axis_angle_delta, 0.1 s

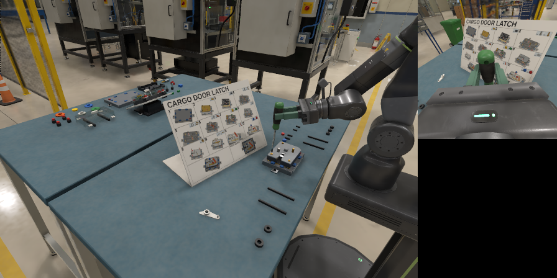R 390 148 215, 88 41 -25, 43 -90 0, 32. Base. Camera 141 887 553, 51 -69 -52, -80 -60 2

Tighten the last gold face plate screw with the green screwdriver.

position: -0.1 -0.1 0.8; gripper: 0.0
base: 0.0 0.0 0.0
